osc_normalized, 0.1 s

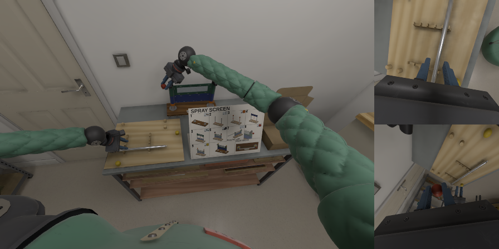R 822 244 1144, -10 61 -79, -58 -68 -45, 26. L 535 433 913, 39 -22 -89, -91 -24 -34, 32. Base. Head 8 48. Camera 140 18 1599, 66 9 -75, 14 -99 0

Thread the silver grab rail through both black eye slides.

[0.092, -0.042, 0.002, -0.031, 0.081, -0.094, 1.00, 0.017, -0.004, -0.049, 0.000, 0.000, 0.000, 0.42, 0.000, 0.000, 0.000, 0.000, 0.000]
